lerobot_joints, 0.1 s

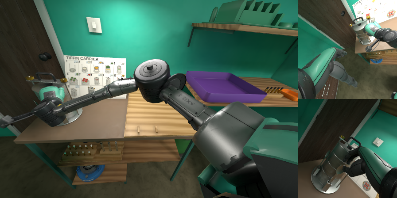R joints 103 6 -114 77 15 -63 109, 694 64 167, 65 2 -76, 76 0 65, 13, tips 15 34 124, 26 62 126, 6 61 126, -10 42 58, -21 41 53. L joints 72 55 -25 122 66 -111 43, 458 244 330, 0 0 -100, -100 0 0, 96, tips 15 12 123, 21 -106 124, 4 -106 125, -13 -107 122, -28 -104 102. Torso joints 231. Base. Head -35 29. Camera 136 -52 498, 64 -50 -59, -57 -82 8
{"right_j1.pos": 103.5, "right_j2.pos": 6.4, "right_j3.pos": -114.4, "right_j4.pos": 76.9, "right_j5.pos": 15.1, "right_j6.pos": -63.2, "right_j7.pos": 108.9, "right_grip.pos": 13, "right_thumb_x.pos": 15.1, "right_thumb_y.pos": 33.8, "right_thumb_z.pos": 124.2, "right_index_x.pos": 25.6, "right_index_y.pos": 61.6, "right_index_z.pos": 125.9, "right_middle_x.pos": 6.5, "right_middle_y.pos": 61.1, "right_middle_z.pos": 126.2, "right_ring_x.pos": -9.7, "right_ring_y.pos": 42.0, "right_ring_z.pos": 57.7, "right_little_x.pos": -21.4, "right_little_y.pos": 40.7, "right_little_z.pos": 52.5, "left_j1.pos": 71.7, "left_j2.pos": 55.0, "left_j3.pos": -25.1, "left_j4.pos": 122.0, "left_j5.pos": 66.0, "left_j6.pos": -110.8, "left_j7.pos": 43.4, "left_grip.pos": 100, "left_thumb_x.pos": 15.1, "left_thumb_y.pos": 12.0, "left_thumb_z.pos": 123.1, "left_index_x.pos": 21.1, "left_index_y.pos": -105.7, "left_index_z.pos": 124.2, "left_middle_x.pos": 4.0, "left_middle_y.pos": -106.2, "left_middle_z.pos": 125.3, "left_ring_x.pos": -12.5, "left_ring_y.pos": -106.9, "left_ring_z.pos": 121.5, "left_little_x.pos": -28.1, "left_little_y.pos": -104.4, "left_little_z.pos": 102.2, "t1.pos": 231.4, "forward.pos": 0.0, "left.pos": 0.0, "turn_left.pos": 0.0, "pan.pos": -35.1, "tilt.pos": 29.4}

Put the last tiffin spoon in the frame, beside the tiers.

{"right_j1.pos": 106.1, "right_j2.pos": 7.6, "right_j3.pos": -114.2, "right_j4.pos": 80.7, "right_j5.pos": 17.2, "right_j6.pos": -65.0, "right_j7.pos": 108.4, "right_grip.pos": 13, "right_thumb_x.pos": 15.3, "right_thumb_y.pos": 33.8, "right_thumb_z.pos": 124.0, "right_index_x.pos": 24.5, "right_index_y.pos": 61.7, "right_index_z.pos": 125.9, "right_middle_x.pos": 6.5, "right_middle_y.pos": 60.6, "right_middle_z.pos": 125.2, "right_ring_x.pos": -9.7, "right_ring_y.pos": 41.0, "right_ring_z.pos": 61.9, "right_little_x.pos": -21.4, "right_little_y.pos": 39.6, "right_little_z.pos": 56.2, "left_j1.pos": 71.3, "left_j2.pos": 55.1, "left_j3.pos": -25.1, "left_j4.pos": 122.2, "left_j5.pos": 65.9, "left_j6.pos": -110.5, "left_j7.pos": 43.4, "left_grip.pos": 100, "left_thumb_x.pos": 15.1, "left_thumb_y.pos": 12.0, "left_thumb_z.pos": 123.1, "left_index_x.pos": 21.1, "left_index_y.pos": -105.7, "left_index_z.pos": 124.2, "left_middle_x.pos": 4.0, "left_middle_y.pos": -106.2, "left_middle_z.pos": 125.3, "left_ring_x.pos": -12.5, "left_ring_y.pos": -106.9, "left_ring_z.pos": 121.5, "left_little_x.pos": -28.1, "left_little_y.pos": -104.4, "left_little_z.pos": 102.2, "t1.pos": 232.9, "forward.pos": 0.0, "left.pos": -0.1, "turn_left.pos": 0.0, "pan.pos": -35.0, "tilt.pos": 29.4}
